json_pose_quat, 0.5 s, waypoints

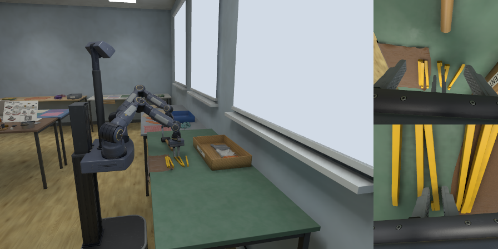R 488 -10 42, 0 -1 -100, -98 -18 0, 20. L 463 169 141, 0 -39 -92, 100 1 -1, 100. Base. Camera 260 -1587 688, 19 95 -25, 98 -19 0
{"right": {"position": [0.488, -0.010, 0.042], "rotation": [0.003, 0.768, -0.640, 0.000], "gripper": 0.020}, "left": {"position": [0.463, 0.169, 0.141], "rotation": [0.138, 0.689, 0.697, -0.141], "gripper": 0.100}, "base": [0.000, 0.000, 0.000]}

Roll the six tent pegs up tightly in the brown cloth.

{"right": {"position": [0.489, -0.009, 0.016], "rotation": [-0.003, 0.771, -0.637, 0.000]}, "left": {"position": [0.464, 0.170, 0.141], "rotation": [0.139, 0.689, 0.697, -0.142]}}
